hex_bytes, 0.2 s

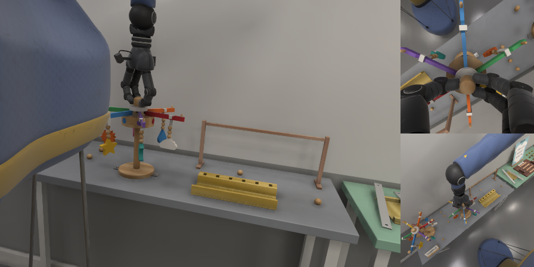R -184 171 937, -2 100 3, -64 -4 77, 20, tips 0 -24 159, 15 19 159, -15 19 160. Base. Camera 404, 2 26 97, 100 -9 0

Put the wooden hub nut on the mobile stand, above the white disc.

8087FA8027FA7F98D8D898007BA81180083180C80083F80E800800800
